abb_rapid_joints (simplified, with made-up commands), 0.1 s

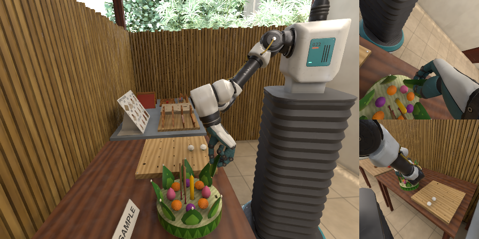R joints 19 38 95 61 -107 -89, 430 -404 154, 16 -27 -95, -10 95 -29, 9, tips 15 34 125, 24 58 126, 7 59 125, -10 42 56, -22 42 51. Torso joints 448. Base. Camera 959 -391 493, -91 -23 -33, -23 97 -4
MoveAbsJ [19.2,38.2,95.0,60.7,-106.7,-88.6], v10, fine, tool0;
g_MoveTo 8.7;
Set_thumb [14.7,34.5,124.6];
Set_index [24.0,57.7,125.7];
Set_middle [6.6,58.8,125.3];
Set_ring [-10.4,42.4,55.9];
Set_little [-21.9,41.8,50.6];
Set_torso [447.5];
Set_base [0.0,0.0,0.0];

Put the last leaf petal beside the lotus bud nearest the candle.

MoveAbsJ [19.7,33.7,90.6,57.1,-106.0,-99.9], v300, fine, tool0;
g_MoveTo 0.0;
Set_thumb [16.5,47.2,120.8];
Set_index [22.6,51.5,123.4];
Set_middle [6.1,53.2,123.0];
Set_ring [-10.7,42.6,55.7];
Set_little [-21.3,41.4,51.4];
